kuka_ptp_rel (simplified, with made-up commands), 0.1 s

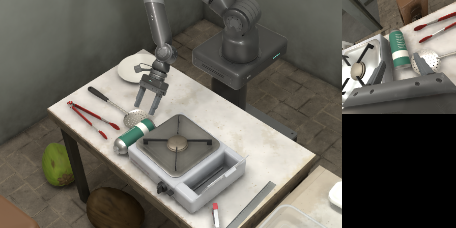R joints -12 -63 -115 143 -154 38 -70, -33 -463 118, 12 -70 -71, -98 2 -19, 78. Camera 1117 -1360 1515, -53 47 -70, 70 71 -5

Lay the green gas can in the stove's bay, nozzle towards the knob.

; hold
